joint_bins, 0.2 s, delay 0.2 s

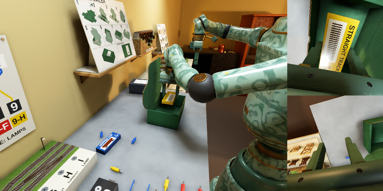R joints 103 61 -82 122 141 -122 104, 404 -263 250, -1 1 -100, 0 100 1, 44. L joints 75 6 -68 80 111 -130 22, 500 2 122, -1 1 -100, 100 -3 -1, 53. Torso joints 313. Base. Camera 388 749 465, 29 -86 -42, -95 -33 1

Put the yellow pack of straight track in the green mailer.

128 128 128 128 128 128 127 102 128 127 128 127 128 128 128 103 128 128 128 128
